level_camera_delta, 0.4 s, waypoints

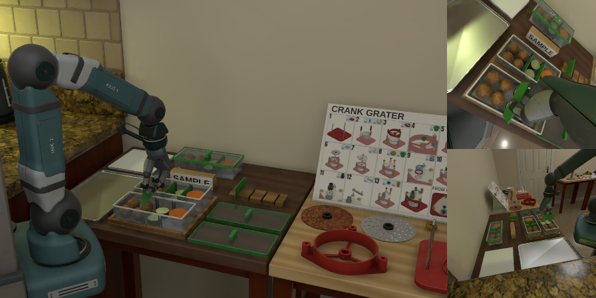R -203 693 1395, -26 86 -44, 47 51 72, 0, tips 36 52 115, 20 44 119, 5 40 64. Base. Camera 797, 0 38 93, 100 1 0

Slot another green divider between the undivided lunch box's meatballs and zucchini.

R501513501t494499501i500502501m500500500 B500500500
